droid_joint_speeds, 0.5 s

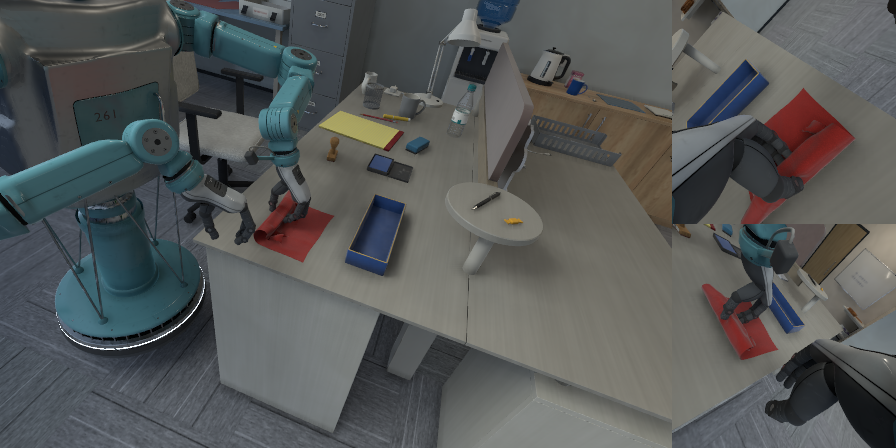R joints 77 38 -70 119 -133 75 -136, 518 -82 88, -1 0 -100, 85 53 -1, 30, tips 15 24 125, 21 70 126, 4 70 125. L joints 94 30 -93 100 63 -81 82, 527 104 32, -36 -5 -93, -92 -15 36, 26, tips 15 -23 124, 21 -64 125, 4 -65 125. Torso joints 172. Base. Camera 879 -477 561, -26 74 -62, 88 45 16

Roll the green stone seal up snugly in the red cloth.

[0.00, 0.00, 0.00, 0.00, 0.00, 0.00, 0.00, 0.68, 0.000, 0.000, 0.000, 0.000, 0.000, 0.000, 0.000, 0.000, 0.000, -0.06, -0.27, 0.15, -0.89, 0.66, -0.18, -0.72, 0.88, 0.000, 0.002, 0.001, 0.000, -0.002, 0.000, -0.001, -0.002, 0.002, 0.000, 0.000, 0.000, 0.000]
